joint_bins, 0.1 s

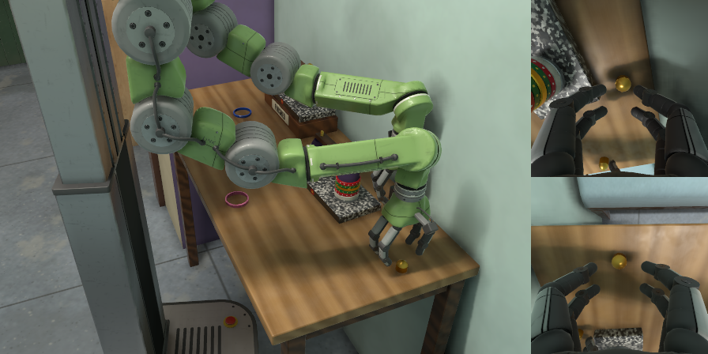R joints 0 -3 50 48 141 117 -57, 531 -197 841, 0 0 -100, -95 -32 0, 61, tips 18 -39 146, 18 39 146, -18 39 146, -18 -39 146. L joints -23 26 27 37 145 109 -13, 574 -8 841, 0 0 -100, 100 -1 0, 37, tips 19 27 146, 18 -27 147, -18 -26 147, -18 26 147. Torso joints 772. Base. Camera 202 -999 1617, 5 82 -58, 100 -7 -2

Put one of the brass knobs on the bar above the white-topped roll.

128 126 134 122 130 125 130 125 128 128 128 128 128 128 128 128 128 128 128 128 128 131 122 130 128 127 128 75 128 128 128 128 128 128 128 128 128 128 128 128 128 128 128 128
